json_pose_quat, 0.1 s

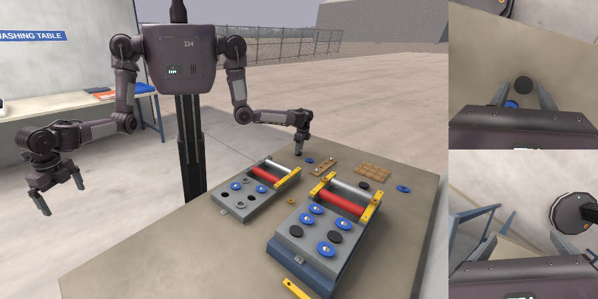R 490 -392 166, 0 0 -100, -93 38 0, 110. L 73 622 35, 0 0 -100, -70 71 0, 55. Base. Camera 1063 45 619, -87 12 -48, 14 99 0
{"right": {"position": [0.490, -0.392, 0.166], "rotation": [0.000, -0.558, 0.830, 0.001], "gripper": 0.110}, "left": {"position": [0.073, 0.622, 0.035], "rotation": [0.002, -0.378, 0.926, -0.001], "gripper": 0.055}, "base": [0.000, 0.000, 0.000]}

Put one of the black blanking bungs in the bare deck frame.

{"left": {"position": [0.073, 0.623, 0.025], "rotation": [0.001, -0.378, 0.926, -0.001]}}
